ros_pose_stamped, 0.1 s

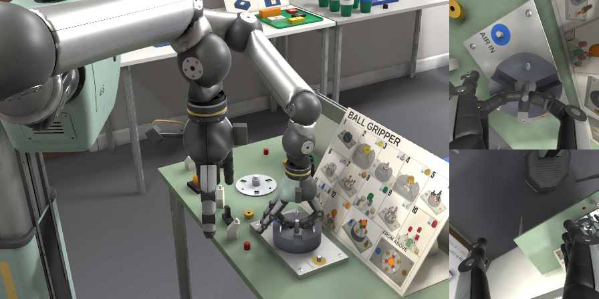R 361 -303 395, 0 0 -100, 0 100 0, 126, tips 0 -75 145, 23 74 147, 0 74 147, -23 74 147. L 522 103 57, -1 0 -100, 100 -3 -1, 7, tips 0 15 128, 23 -81 144, 0 -10 130, -23 -89 140. Base. Camera 440 -1092 897, -6 88 -46, 100 5 -4
right_pose: {position: {x: 0.3609, y: -0.3030, z: 0.3947}, orientation: {x: 0.000, y: -1.000, z: -0.001, w: 0.001}}
right_gripper: {position: 0.1261}
right_thumb: {thumb_x: 0.0000, thumb_y: -0.0753, thumb_z: 0.1451}
right_index: {index_x: 0.0230, index_y: 0.0737, index_z: 0.1467}
right_middle: {middle_x: 0.0000, middle_y: 0.0737, middle_z: 0.1467}
right_ring: {ring_x: -0.0230, ring_y: 0.0736, ring_z: 0.1467}
left_pose: {position: {x: 0.5216, y: 0.1034, z: 0.0573}, orientation: {x: -0.717, y: -0.697, z: 0.004, w: 0.006}}
left_gripper: {position: 0.0071}
left_thumb: {thumb_x: 0.0000, thumb_y: 0.0146, thumb_z: 0.1282}
left_index: {index_x: 0.0230, index_y: -0.0807, index_z: 0.1443}
left_middle: {middle_x: 0.0000, middle_y: -0.0102, middle_z: 0.1301}
left_ring: {ring_x: -0.0230, ring_y: -0.0887, ring_z: 0.1403}
base: {forward: 0.0000, left: 0.0000, turn_left: 0.000}

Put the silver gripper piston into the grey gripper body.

right_pose: {position: {x: 0.3610, y: -0.3028, z: 0.3949}, orientation: {x: 0.000, y: -1.000, z: -0.001, w: 0.001}}
right_index: {index_x: 0.0230, index_y: 0.0736, index_z: 0.1468}
left_pose: {position: {x: 0.5217, y: 0.1034, z: 0.0574}, orientation: {x: -0.717, y: -0.697, z: 0.004, w: 0.006}}
left_gripper: {position: 0.0000}
left_thumb: {thumb_x: 0.0000, thumb_y: 0.0106, thumb_z: 0.1264}
left_index: {index_x: 0.0230, index_y: -0.0803, index_z: 0.1445}
left_middle: {middle_x: 0.0000, middle_y: -0.0044, middle_z: 0.1272}
left_ring: {ring_x: -0.0230, ring_y: -0.0896, ring_z: 0.1398}
